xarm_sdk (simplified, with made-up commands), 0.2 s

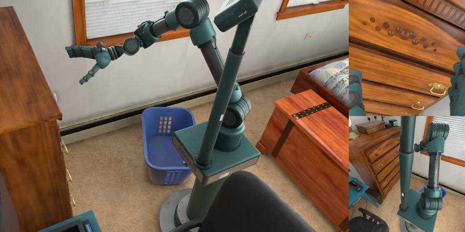R 454 547 1056, 9 96 -26, 91 2 41, 126, tips 0 -76 144, 35 74 147, 12 74 147, -12 75 147, -35 74 147. Camera -702 860 1914, 58 -44 -68, -49 -86 13
arm.set_servo_cartesian([454.0, 547.4, 1056.3, 122.5, -61.1, 145.4])
arm.set_gripper_position(850)
arm.move_thumb(0.0, -76.0, 144.5)
arm.move_index(34.5, 74.2, 146.7)
arm.move_middle(11.5, 74.3, 146.7)
arm.move_ring(-11.5, 74.6, 146.9)
arm.move_little(-34.5, 74.4, 146.7)

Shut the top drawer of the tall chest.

finish()
